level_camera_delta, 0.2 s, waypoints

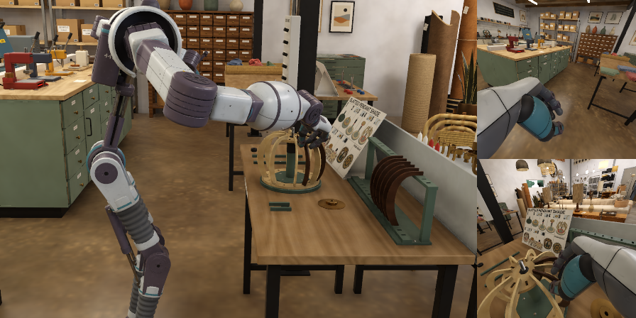R 253 430 1657, -25 80 54, 89 -2 45, 15, tips 22 39 153, 32 75 154, 8 75 154. L -213 376 2609, 41 79 46, 70 5 -71, 14, tips 22 -41 153, 34 -75 155, 9 -75 154. Base. Camera 1437, 1 29 96, 100 -2 0

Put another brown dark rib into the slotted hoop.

R504481491500500500499t500500500i500500500m500500500 L500500500500500500499t500500500i499500500m500501500 B500500500
